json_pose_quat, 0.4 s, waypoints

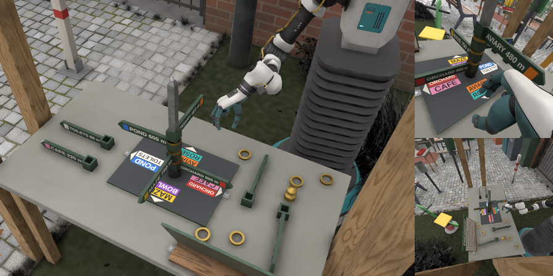R 468 -422 150, 33 6 -94, 42 -90 9, 42, tips 15 19 124, 24 75 125, 6 76 125, -10 40 66, -21 39 60. Base. Camera 1486 -245 1187, -66 -16 -73, -28 96 4
{"arm": {"position": [0.468, -0.422, 0.150], "rotation": [0.009, 0.960, 0.220, 0.172], "gripper": 0.042, "thumb": [0.015, 0.019, 0.124], "index": [0.024, 0.075, 0.125], "middle": [0.006, 0.076, 0.125], "ring": [-0.010, 0.040, 0.066], "little": [-0.021, 0.039, 0.060]}, "base": [0.000, 0.000, 0.000]}

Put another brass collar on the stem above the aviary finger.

{"arm": {"position": [0.425, -0.375, 0.064], "rotation": [-0.118, 0.870, 0.398, 0.265], "ring": [-0.010, 0.040, 0.067]}}
